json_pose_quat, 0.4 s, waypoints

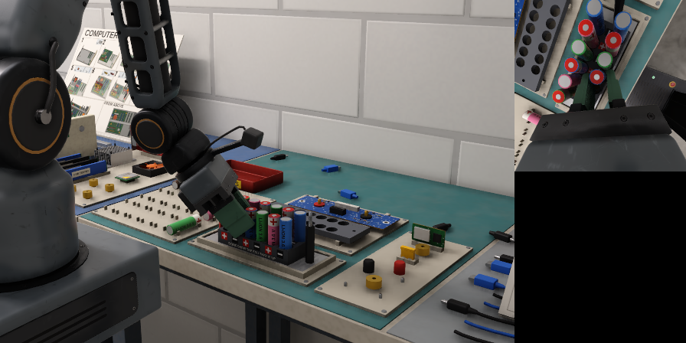R 416 -44 855, 29 -54 -79, -87 -49 1, 22. Base. Camera -319 -603 1213, 78 56 -29, 58 -81 -1
{"arm": {"position": [0.416, -0.044, 0.855], "rotation": [0.167, 0.817, -0.477, 0.278], "gripper": 0.022}, "base": [0.000, 0.000, 0.000]}

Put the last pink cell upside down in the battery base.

{"arm": {"position": [0.429, -0.040, 0.937], "rotation": [0.200, 0.879, -0.332, 0.278]}}
